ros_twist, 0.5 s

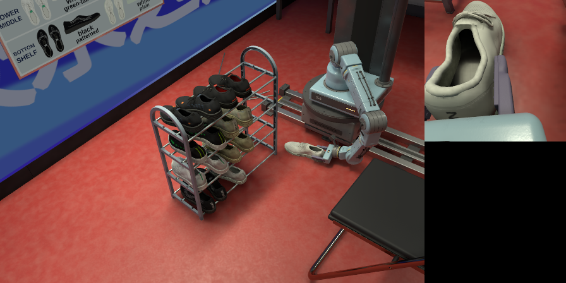R 268 23 49, 12 -98 -16, -97 -16 21, 62. Base. Camera 1738 741 1593, -51 -54 -67, -66 75 -10

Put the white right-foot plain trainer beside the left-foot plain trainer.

twist: {linear: {x: -0.001, y: 0.005, z: 0.088}, angular: {x: 0.00, y: -0.26, z: 0.00}}
gripper: {position: 0.046}
cmd_vel: {linear: {x: 0.000, y: 0.000}, angular: {z: 0.000}}
